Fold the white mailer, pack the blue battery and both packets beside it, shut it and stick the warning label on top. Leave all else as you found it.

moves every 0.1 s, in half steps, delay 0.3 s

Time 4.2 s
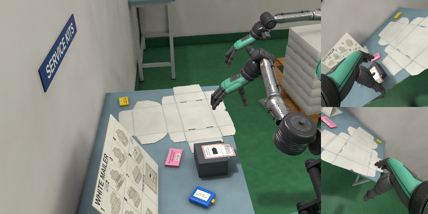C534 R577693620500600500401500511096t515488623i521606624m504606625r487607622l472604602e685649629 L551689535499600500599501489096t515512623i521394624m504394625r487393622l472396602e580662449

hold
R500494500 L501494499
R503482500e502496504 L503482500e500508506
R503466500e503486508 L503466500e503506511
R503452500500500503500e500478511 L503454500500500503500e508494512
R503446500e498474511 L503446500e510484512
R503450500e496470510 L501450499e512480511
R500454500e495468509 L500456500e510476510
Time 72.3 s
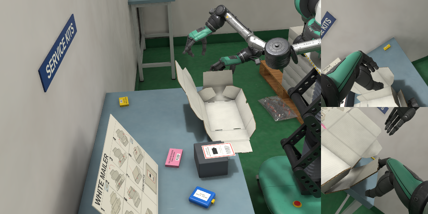C534 R557726646450586489416449482080t515499624i523595626m506594625r490540566l478539559e676710694 L526680633484599497598516515039t515499624i521445626m504446625r487445622l472396602e600656565

Lt500495500i500500501l501503502
Lt500497500
Lt500491500
Lt500491500l500503502
L500500500t500491500l500504502
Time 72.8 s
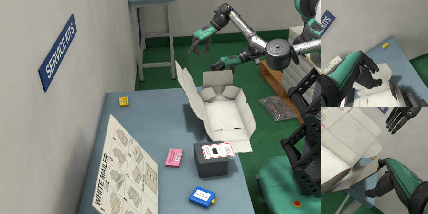C534 R557726646450586489416449482080t515499624i523595626m506594625r490540566l478539559e676710694 L530680634486599498598514515025t515490624i521450625m504449625r487449622l472397603e600657565

Lt500492500
Lt500492500l500502501
Lt500493500l500502501
Lt500493500l500503501
Lt500494500l500503501
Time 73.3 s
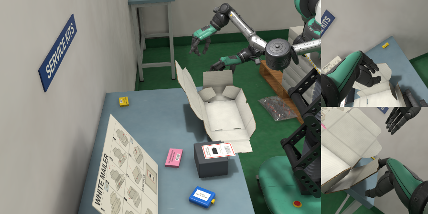C534 R557726646450586489416449482080t515499624i523595626m506594625r490540566l478539559e676710694 L530680634486599498598514515012t515476625i521450625m504449625r487449622l472402606e600657565

Lt500494500l500503501
Lt500494500l500504502
R506500497501502499500 Lt500494500l500509502
R514500494501504499500 Lt500494500l500509502
R518500492501504499500 Lt500495500
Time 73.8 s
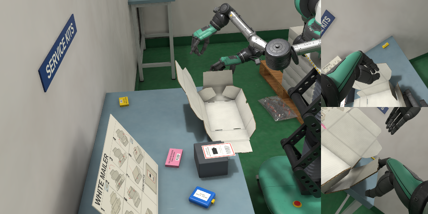C534 R557726646450586489416449482080t515499624i523595626m506594625r490540566l478539559e676710694 L530680634486599498598514515002t515467625i521450625m504449625r487449622l472406607e600657565

R518500492500504497500 Lt500494500l500504500
R517500494 L503500500t501482493i499510496m500505498l500509500
R517500494501504499500i501499500 Lt504467482i498519491m501509495l500513500
R515500492501504499500 Lt505466480i498520490m501509495l500516500
R515500492499504499500 L501498499t504475486i498517492m501506496l500517500
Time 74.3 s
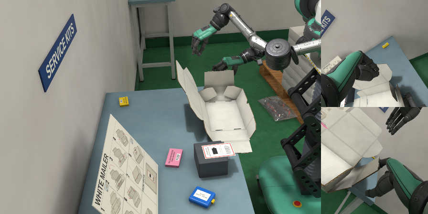C534 R561726645452587491414451485080t515499624i523595626m506594625r490540566l478539559e680711690 L530680634486599498598514515000t515460625i521449626m504449625r487449622l473418610e600657565

R510500495 Lt503484492i499513495m500504498l500517499
Lt501493496i499508497m499502499l500513499
Lt500502499i499503499m499499500
Ri500501500 Lt499503500i498501500m499499501
L500500500
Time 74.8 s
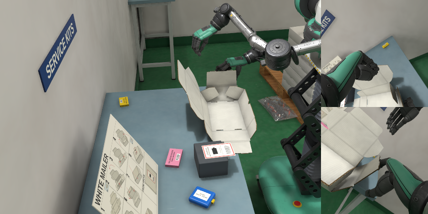C534 R564726643452587492414451487080t515499624i524594626m506594625r490540566l478539559e683711687 L531680634486599498598514515000t515454622i523449626m505451624r487449622l472440610e600657565

hold
R503498500
R504498498
hold
hold
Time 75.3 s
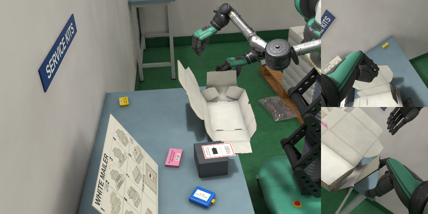C534 R564726643452587492414451487080t515499624i524594626m506594625r490540566l478539559e683711687 L531680634486599498598514515000t514458623i522449626m503450625r487449622l472447609e600657565

Li500502499m501501499
hold
R504500498500502500500 Lt501498499
R508500494500504500500e505502494 Lt501498500
R514500491501506499500e507500495
R514500491503508500500e508500494 L503498500m500501500
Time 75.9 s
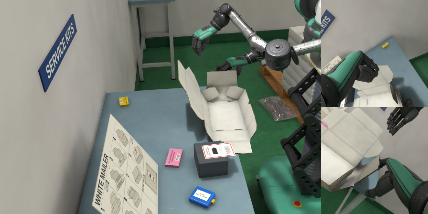C534 R565726643452587492414451487080t515499624i524594626m506594625r490540566l478539559e684711687 L531680634486599498598514515000t514459623i522449625m504450625r487449622l472447609e600657565

R514498491500508500500e511498491 L503498500
R515500490500506500500e512500492
R512500492500504500500i499500500e508500494 Lt501498499
Re504500498
R501498499500502500500 Li499502499
